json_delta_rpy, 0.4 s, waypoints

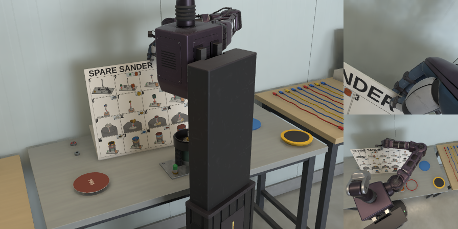R 506 -238 409, 9 29 -95, 91 -40 -4, 0, tips 13 34 104, 20 44 105, 6 42 106, -9 35 47, -18 35 43. Base. Camera -846 923 952, 66 -63 -42, -70 -71 -4

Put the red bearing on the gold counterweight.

{"arm": {"position": {"x": 55.8, "y": -21.5, "z": -15.8}, "rotation": {"roll": 2.9, "pitch": 8.0, "yaw": 0.2}, "thumb": {"thumb_x": 4.7, "thumb_y": 31.3, "thumb_z": -18.5}, "index": {"index_x": -3.4, "index_y": -14.7, "index_z": -7.3}, "middle": {"middle_x": -3.0, "middle_y": -18.9, "middle_z": -12.9}, "ring": {"ring_x": -0.2, "ring_y": 0.2, "ring_z": -0.1}, "little": {"little_x": 0.3, "little_y": 0.0, "little_z": -0.1}}, "base": {"forward": 0.2, "left": 0.0, "turn_left": 0.0}}
